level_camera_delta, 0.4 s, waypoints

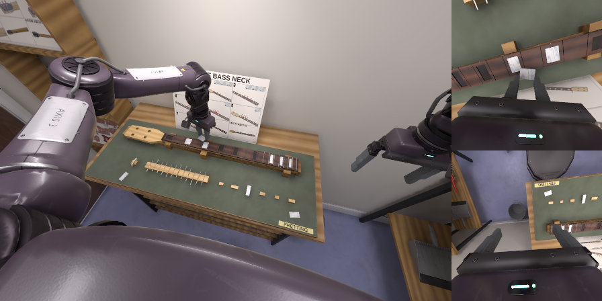R 379 371 199, 0 100 0, -96 0 27, 110. L -99 589 503, 0 100 0, -82 0 57, 30. Base. Head 16 54. Camera 675, 0 82 58, 100 0 0

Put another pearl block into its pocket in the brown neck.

R499500500 L405500510500476500470 B500500500
